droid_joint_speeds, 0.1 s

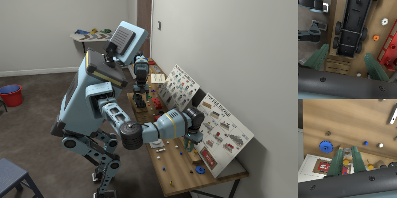R joints 129 80 -90 91 -88 97 -17, 464 -548 116, 0 0 -100, -47 88 0, 20. L joints 127 21 -93 125 94 -86 14, 350 37 81, 0 0 -100, 100 1 0, 80. Torso joints 345. Base. Camera 33 -1229 871, 25 82 -51, 96 -27 4

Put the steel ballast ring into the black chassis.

[0.00, 0.01, 0.00, 0.02, 0.00, 0.00, 0.01, 0.91, 0.00, 0.00, 0.00, 0.01, 0.00, 0.00, 0.01, 0.27, 0.000, 0.000, 0.000, 0.00]
